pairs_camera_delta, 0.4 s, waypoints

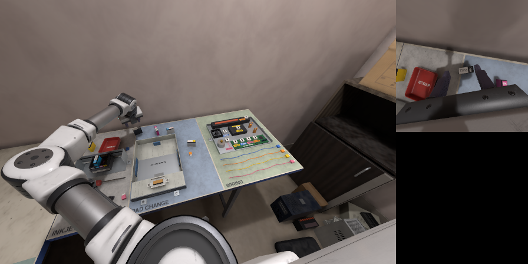R -385 -57 779, -32 33 89, 79 -43 44, 57. Base. Camera 604, 0 -72 -70

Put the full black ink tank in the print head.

position x=+1 y=+35 z=+45 rotation rx=+0.7 ry=+1.8 rz=+3.5
